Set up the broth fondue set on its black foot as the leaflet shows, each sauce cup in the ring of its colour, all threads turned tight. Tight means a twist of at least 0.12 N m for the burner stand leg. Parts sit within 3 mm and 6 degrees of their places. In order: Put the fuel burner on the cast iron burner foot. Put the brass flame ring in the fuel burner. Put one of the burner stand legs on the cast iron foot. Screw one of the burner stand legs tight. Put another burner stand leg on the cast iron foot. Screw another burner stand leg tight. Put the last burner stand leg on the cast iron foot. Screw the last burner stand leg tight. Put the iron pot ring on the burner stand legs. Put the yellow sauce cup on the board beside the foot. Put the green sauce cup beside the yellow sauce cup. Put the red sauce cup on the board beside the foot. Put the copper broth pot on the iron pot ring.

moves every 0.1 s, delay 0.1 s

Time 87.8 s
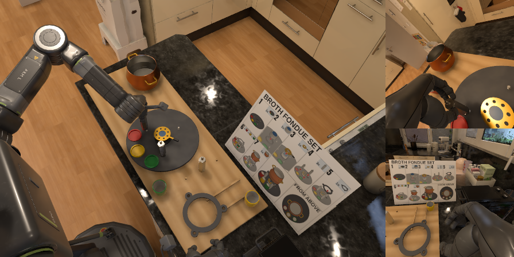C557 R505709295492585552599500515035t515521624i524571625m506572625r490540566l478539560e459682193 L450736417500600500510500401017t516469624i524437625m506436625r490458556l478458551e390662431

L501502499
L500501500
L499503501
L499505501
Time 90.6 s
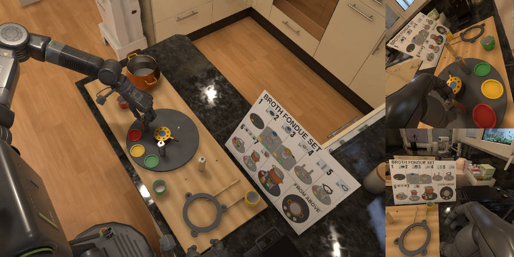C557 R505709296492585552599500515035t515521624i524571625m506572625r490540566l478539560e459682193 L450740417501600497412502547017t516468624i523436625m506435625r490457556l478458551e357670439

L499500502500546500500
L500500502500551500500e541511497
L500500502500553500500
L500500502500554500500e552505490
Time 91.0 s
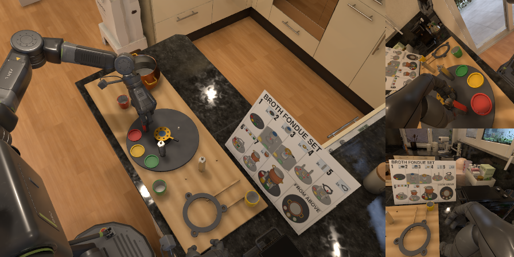C557 R505709296492585552599500515035t515521624i524571625m506572625r490540566l478539560e459682193 L450740418499600497458502591017t515468624i523436625m506435626r490457556l478458551e372675438

L500500501500553500500
L500500501500553500500e550501483
L500500501500551500500
L500500501501545500500
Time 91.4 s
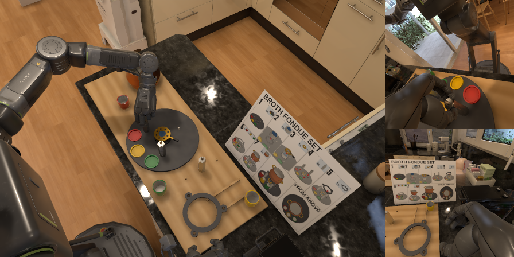C557 R506709296492585552599500515035t515521624i524571625m506572625r490540566l478539560e459682193 L450740418498600498531503595017t514468624i523437625m506435625r490457556l478458551e391676432

L500499501501538500500e527499486
L499499501501527500500
L499499501500516500500
L499500501500507500500
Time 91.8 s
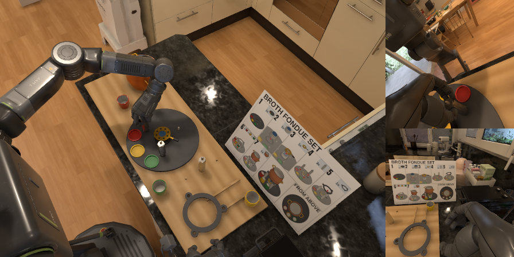C557 R506709295492585552599500515035t515521624i524571625m506572625r490540566l478539560e459682193 L450740418497600500571502571017t514468624i523437625m506435625r490457556l478458551e399676428

hold
L499499500t500489497i500505499
hold
L499500500t500490497
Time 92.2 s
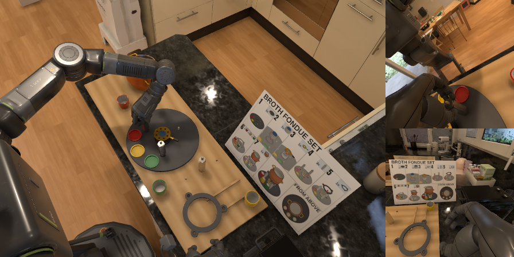C557 R506709295492585552599500515035t515521624i524571625m506572625r490540566l478539560e459682193 L450740418497600500573502568017t514468624i524437625m506435625r490457556l478458551e399676428

L499500500500496500500t500495499i499502500m500504499
L499500500500491499500t499500500i499500500m500499500
L498500500500482499500t500501500i499499500e488498507
L498500500500471499500t500502500i500498500m500498500
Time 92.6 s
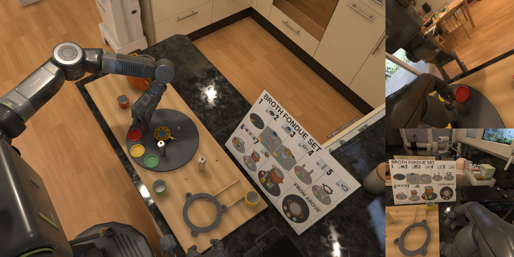C557 R506709296492585552599500515035t515521624i524571625m506572625r490540566l478539560e459682193 L450740418498600500564502577020t514470625i523437625m506434626r490457556l478458551e397676429

L499500500500459499500t500502500i500497500m500498500
L499500500500450499500t500503500i500496500m500496500e458500518
L498499500500445499500t500505500i500494500m500496500r500502504l500501504
Re500499499 L498499500501442499500t501505500i500496500m500498500l500501503e446494516
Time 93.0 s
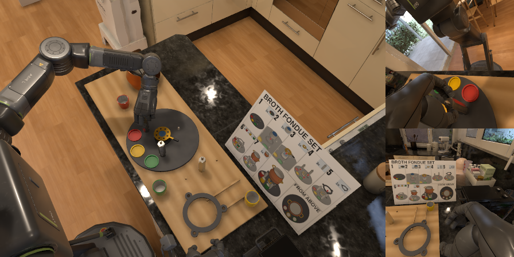C557 R506709296492585552599500515035t515521624i524571625m506572625r490540566l478539560e459682193 L450741418499600500503500600027t514473625i523432625m506430626r490457556l478459551e381676436

L498499500500443499500r500502507l501502506
L498499500500443499500r500500504l500500503e448491508
Re500501500 L498498500500448499500r500500503l500500503
L500498500500454499500r500500502l500500502e468482501
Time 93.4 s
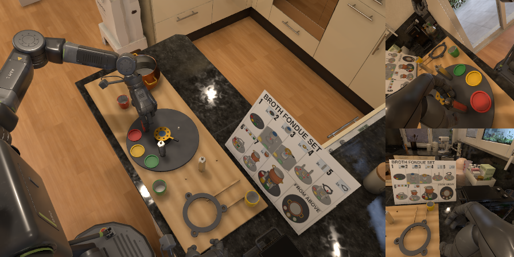C557 R505709296492585552599500515035t515521624i524571625m506572625r490540566l478539560e459681193 L450740418500600500432500573032t515477624i523430625m506430626r490459563l478460557e362672439

L500501500500459500500r500500502e482477498
L500498500500463500500r500500502
L499500499500467500500r500500502l500500501e492484498
L500498499499470500500e493494500
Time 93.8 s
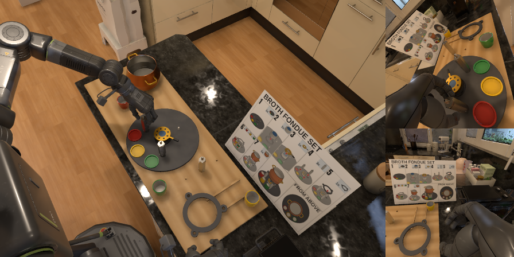C557 R505709295492585552599500515035t515521624i524571625m506572625r490540566l478539560e459682193 L450741418499600500404499528032t515477624i523430625m506430626r490459565l478460558e356664438

L500500500499471500500r500501501e495504501
L499501501500469500500
L500499501501466500500l501501501
L501498501500465500500
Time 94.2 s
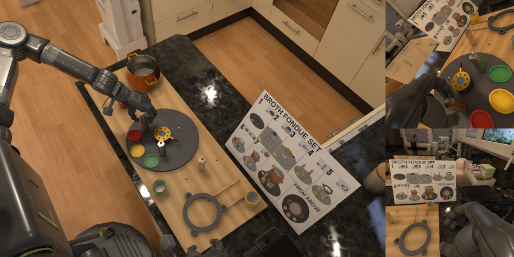C557 R505709296492585552599500515035t515521624i524571625m506572625r490540566l478539560e459682193 L449741417499600500401499486032t515477624i523430625m506430626r490460566l478460559e355666438

L501499501500459500500
L501500500500452500500
L501499500501447500500e544500496
L501499501501444500500
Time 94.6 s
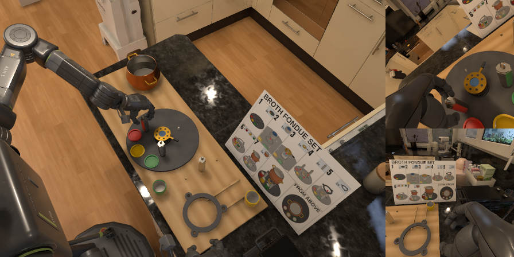C557 R505709296492585552599500515035t515521624i524571625m506572625r490540566l478539560e459682193 L450741417500600499429499429032t515477624i523430625m506430626r490460566l479461560e366668438

L500499501500442500500e554500489
L500499500500442501500
L500500500500446501500t500495500i500505500m500506500e547506485
L499501500500454501500i500510500
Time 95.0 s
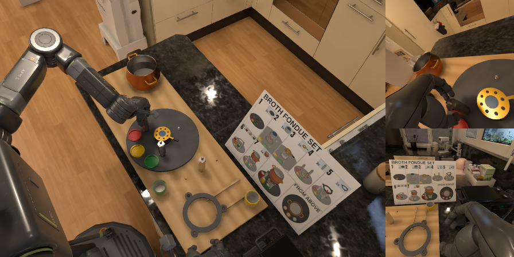C557 R506709295492585552599500515035t515521624i524571625m506572625r490540566l478539560e459682193 L450740418501600499501499400030t515476625i523431625m506431626r490460566l479461560e387669433

L499500500500465501500t500495500i500504500m500506499
L498500500500477501500t500501500i500505500m500505500e517501492
Lt500497499i500501499m500502499e510490494
L498499501500502500500t501492498i500504499m500503499r500500498l500500498
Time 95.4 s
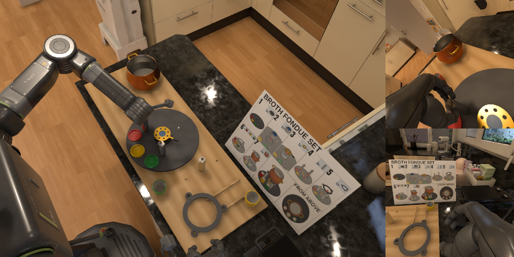C557 R506709296492585552599500515035t515521624i524571625m506572625r490540566l478539560e459682193 L450741418500600500536500407021t515473624i524437625m506437626r490460566l479461560e394669430

L499499500500515500500t501493498i500502499r500500497l501500497e492490503
L499499500500527500500t501493498i499503499
L498499501499537500500t500492498i499504499m500503498r500500497l501500497
L498499501499546500500t499492498r500500497
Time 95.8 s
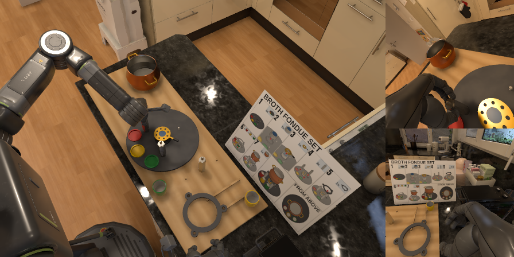C557 R506709295492585552599500515035t515521624i524571625m506572625r490540566l478539560e459682193 L450741417500600500503500400019t516471624i524437625m506438625r490460563l479461557e388666432

L498499501500551500500t498491498i499504499m500504498r500500497l500500498
L498499501500553499500t498489497i499505498r500500497l500500498
L498499501500553499500t498488497i499506498m500505498r500500497l500500498e450500510
L498499501500553499500l500499498
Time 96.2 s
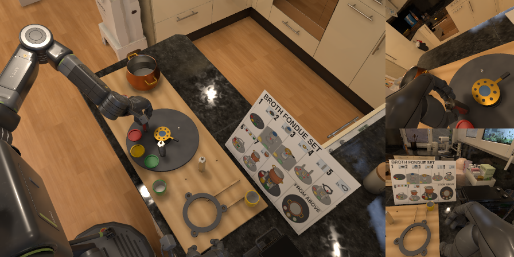C557 R505709296492585552599500515035t515521624i524571625m506572625r490540566l478539560e459682193 L450741417499600499436499424018t516470624i523437625m506438624r491460559l479461554e370666438

L498499501500550499500r499499498l500499498
L498499501499547499500e467498501
L498499501499543500500
L499499501500537500500t498491497r500499499l500499499
